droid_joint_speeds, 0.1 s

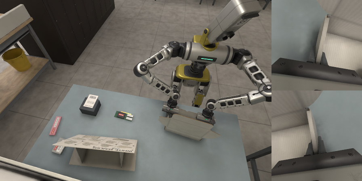R joints 88 43 -124 120 -143 66 -75, 427 -182 27, 49 -7 -87, -12 -99 1, 10. L joints 94 18 -128 107 -133 56 -76, 455 56 24, 48 -6 -88, -12 -99 0, 10. Torso joints 417. Base. Camera 939 -297 1008, -59 -14 -79, -21 98 -1

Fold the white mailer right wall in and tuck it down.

[-0.10, -0.05, -0.01, -0.11, -0.06, -0.06, 0.02, 0.93, -0.09, -0.04, -0.02, -0.11, -0.04, -0.05, 0.00, 0.93, -0.003, 0.000, 0.000, 0.00]
